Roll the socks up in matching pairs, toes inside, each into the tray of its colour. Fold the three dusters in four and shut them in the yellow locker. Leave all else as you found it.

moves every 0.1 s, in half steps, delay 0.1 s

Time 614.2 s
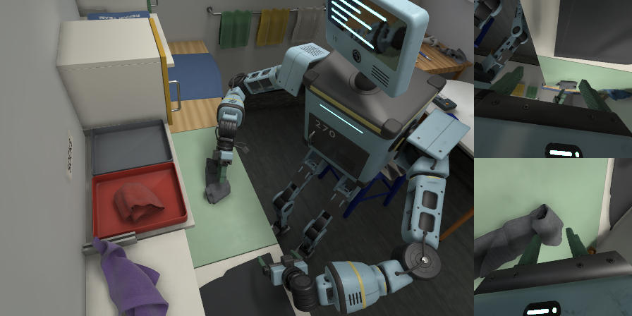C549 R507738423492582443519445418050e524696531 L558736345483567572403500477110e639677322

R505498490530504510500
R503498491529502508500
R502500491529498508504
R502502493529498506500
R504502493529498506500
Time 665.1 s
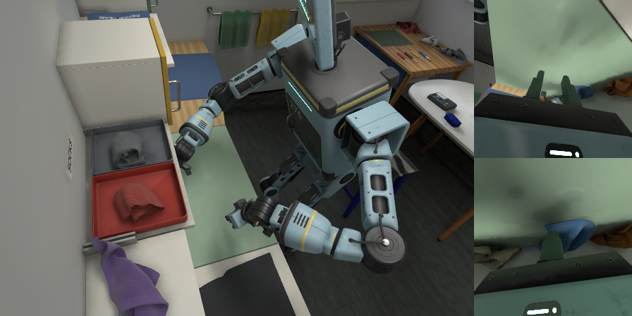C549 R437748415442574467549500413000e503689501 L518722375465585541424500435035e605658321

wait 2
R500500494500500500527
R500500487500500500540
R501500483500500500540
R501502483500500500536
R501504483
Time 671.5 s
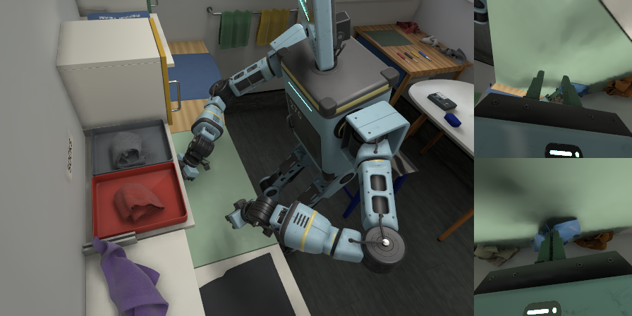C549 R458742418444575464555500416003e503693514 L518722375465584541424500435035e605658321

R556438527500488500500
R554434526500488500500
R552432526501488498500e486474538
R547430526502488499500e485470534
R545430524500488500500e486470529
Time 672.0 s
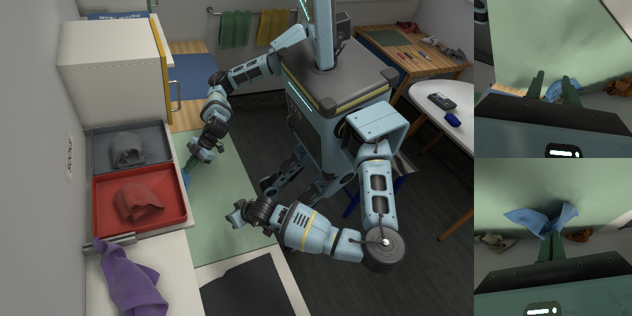C549 R473725425449575458564500423003e501689526 L518722375465584541424500435035e605658321

R540432522500484500500
R535432519498480501500
R532432518498480501500
R530434518498480501500
R528434517499478502500
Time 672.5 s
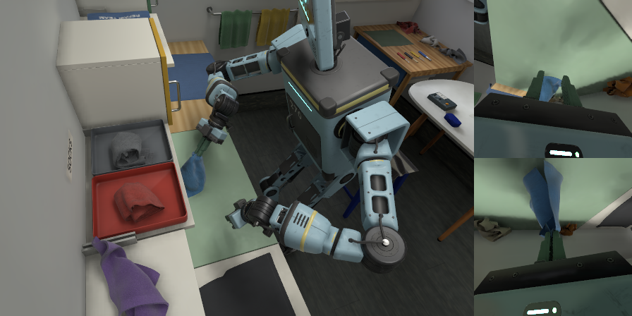C549 R483706431455574450575500434003e497681534 L518722375465585541424500435035e605658321

R525432515499478502500
R523430514498480501500e490456522
R520430511498480501500
R517430508496482501500
R516430506496484501500
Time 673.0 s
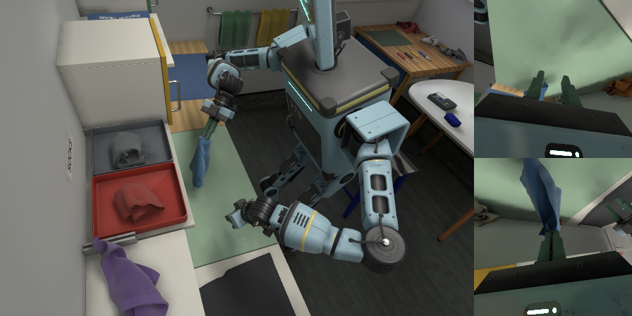C549 R490687435465573441586500449003e495671541 L518722375465584541424500435035e605658321

R512426505495484504500
R512424505495484504500
R509424503494484502500
R506430500494486502500
R504458499496492501500
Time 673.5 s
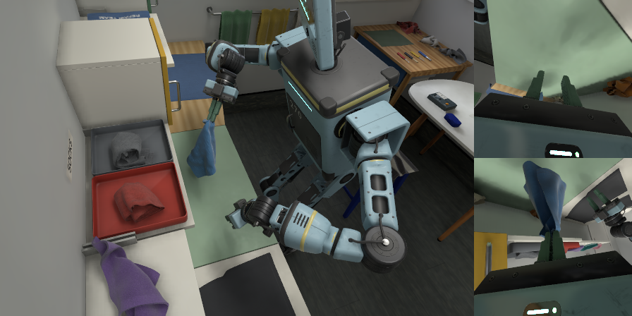C549 R494667437473569433593500463003e493661543 L518722375465585541424500435035e605658321

hold
hold
R500500500
hold
hold
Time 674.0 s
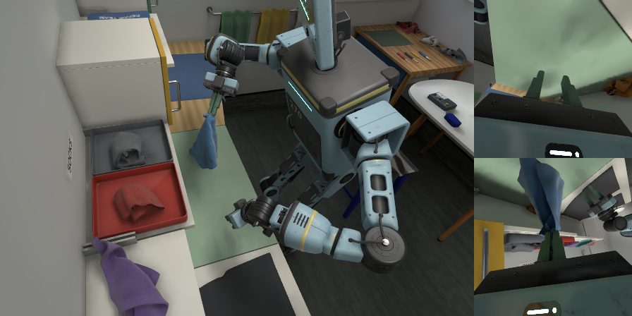C549 R494661437475568431594500466003e492659543 L518722375465585541424500435035e605658321

R500500500500498500500
hold
hold
hold
hold
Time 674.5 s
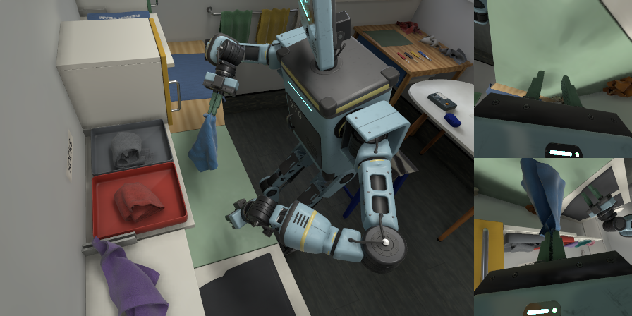C549 R494661437476568431594500467003e492659543 L518722375465585541424500435035e605658321

hold
hold
hold
hold
hold
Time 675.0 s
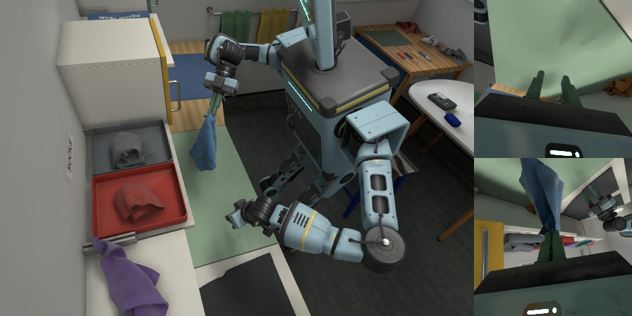C549 R494661437476568431594500467003e492659543 L518722375465585541424500435035e605658321

hold
hold
hold
hold
hold
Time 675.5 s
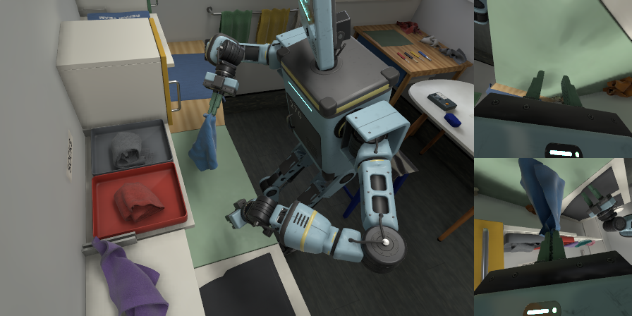C549 R494661437476568431594500467003e492659543 L518722375465585541424500435035e605658321

hold
hold
hold
hold
hold
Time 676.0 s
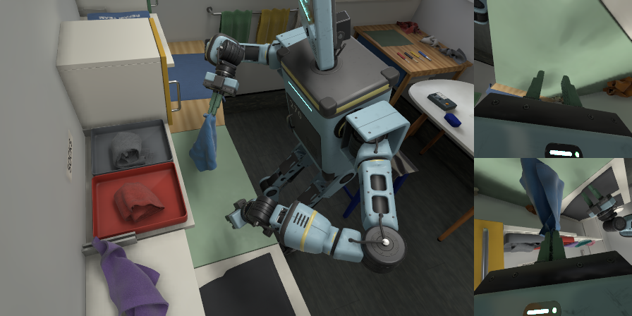C549 R494661437476568431594500467003e492659543 L518722375465585541424500435035e605658321

hold
hold
hold
hold
hold
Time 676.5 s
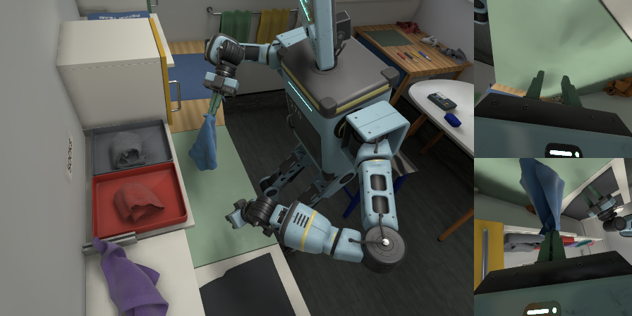C549 R494661437476568431594500467003e492659543 L518722375465585541424500435035e605658321

hold
hold
R500500500501498502500 L500500500500500500503
R498498501503488510500 L498498509506500505500
R499498502505478517500 L498494515509500508500
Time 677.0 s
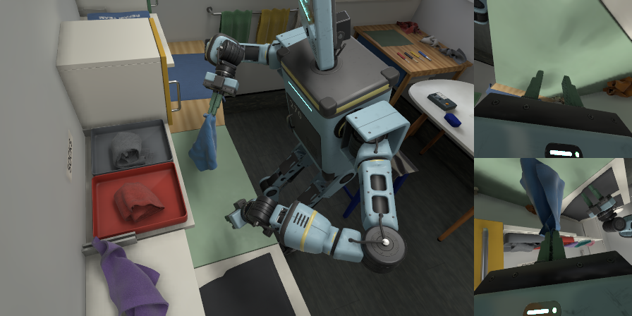C549 R494661437476568431595501467003e492659543 L518722375465585541424500435038e605658321

R501498502504474522500e502490514 L499492517511500509500
R501498502505474524500 L497494520511500509500
R501498504505474524500 L497494520511500509500
R501496504507474523500 L497492520511500509504
R501498504507472523500 L500494521513500509500
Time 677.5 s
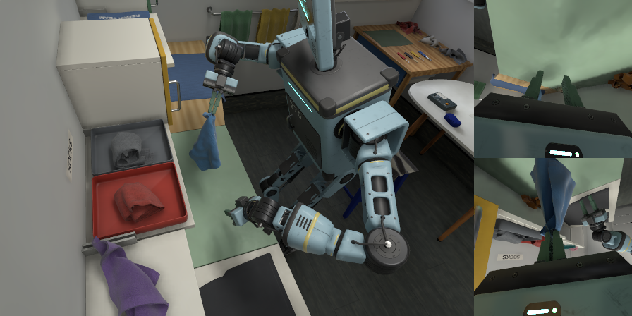C549 R494660437478566428597521490003e493657546 L518720380459577548424500435038e607660320

R501498502506472521500 L497494520512500511500
R501498502504474522500 L497494520512500511500
R501498502505474524500 L497494520511500509504
R501500504507474523500 L497492520511500509500
R499498502507474523500 L500492521513500509500
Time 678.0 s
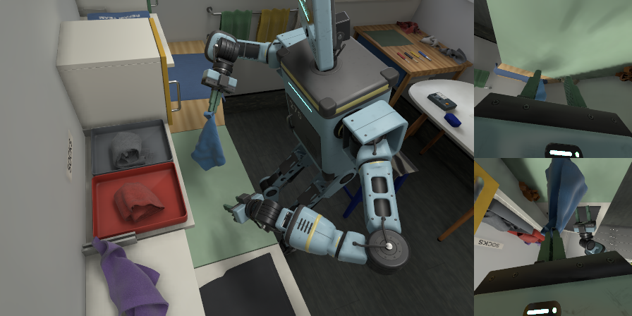C549 R494660438483566427588543519003e494656548 L517718386451566557424500435046e609661321

R499498502505474524500 L500494521511500509500
R501498504505472524500 L498494521511500509504
R501498504506472521500 L498492521511500509500
R501498502504474522500 L497492520511500509500
R501498502503474524500 L497492520511500509500
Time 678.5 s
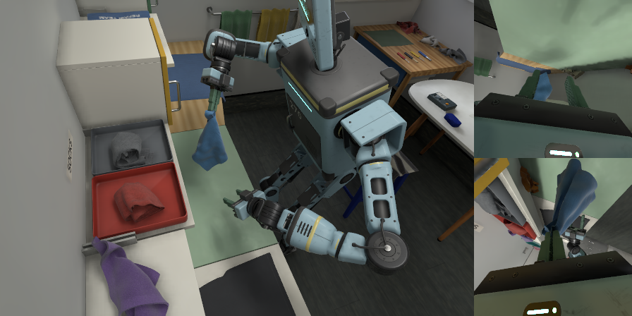C549 R494659439488567427569559542003e494655550 L516716392446555563424500435050e611664321

R501498504503474524500 L500494521511500509500
R499496504503474524500 L501492523511500507500
R499498502502474522500 L500492521511500507500
R501498502502474522500 L498492521509500508500
R501498502501474525500e503494510 L498494521509500508500
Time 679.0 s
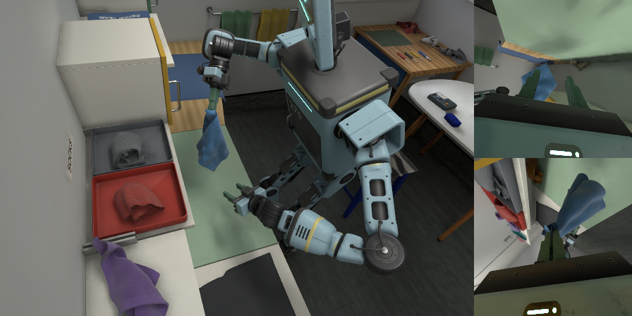C549 R494659440491566426542570557003e495655551 L516714397442544568424500435050e611668322

R501498504501474525500 L498492521511500509500
R501498504502472522500 L500492521511500509500
R501500502502474522500 L501492523509500508500
R501500502501474525500 L499492523509498508500
R499498504501474525500 L499492523511500507500
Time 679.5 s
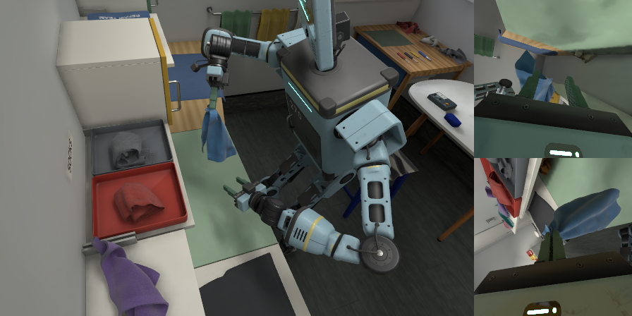C549 R495659441495566425510575565003e495655553 L516712403439534572424500435050e612673324

R499498504502474522500 L500492521511500507500
R501500504502474522500 L500494521509500510500
R501500504503472524500 L499492523509500510500
R499498504501472525500 L499492523511500507500
R501498502501476523500 L500492521511500507500
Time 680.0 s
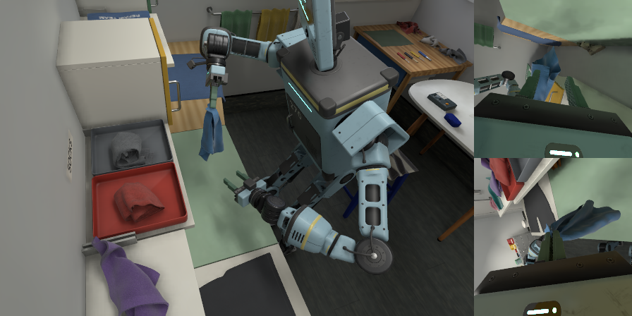C549 R495658442499567426476572565003e495655553 L515710409437522574424500435050e613682327

R501500502502486514500 L500496513
hold
hold
hold
hold
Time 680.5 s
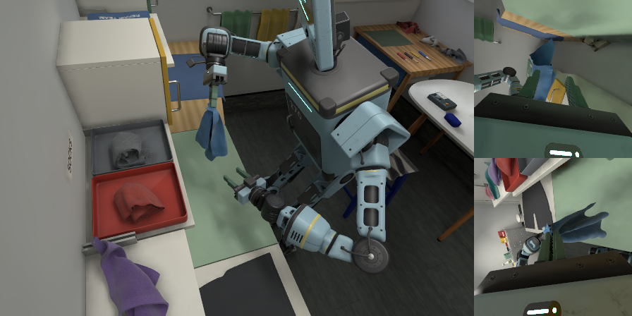C549 R495658442500567426465569563003e495655553 L515709412436518575424500435050e614687329

hold
hold
R513502496500488500500 L505504494498508501500e502500501
R525504495500478500500 L509508489498518499497e502502501
R530506495500474500500 L511508486498522499500e499504502
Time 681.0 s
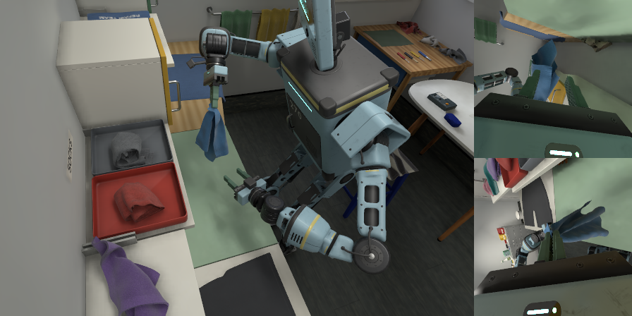C549 R496658442503567426463569562003e495655553 L516710411438518576422500437050e614687329

R530506495499474498500 L511508486498524499500e494502502
R529504493499474498500 L509508489498524499500
R527504494500474500500 L510508491498522499500
R524504495498474501500 L508508493496522499500
R524504495498474501500 L509508495496522499497
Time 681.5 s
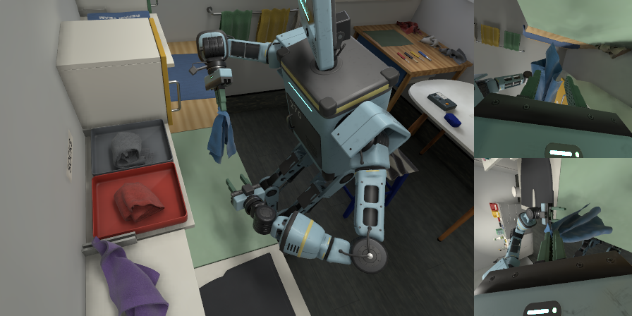C549 R505660440523567429448570549003e494658549 L519712408458521588410500457047e612687330

R522506496500474500500 L508508498497522497500
R522504496500474500500 L508506498497524497500
R519504494500474500500 L506508498498522499500
R517504495500474500500e493500477 L506508500498520501500
R516504497500474500500 L507506504498520501500
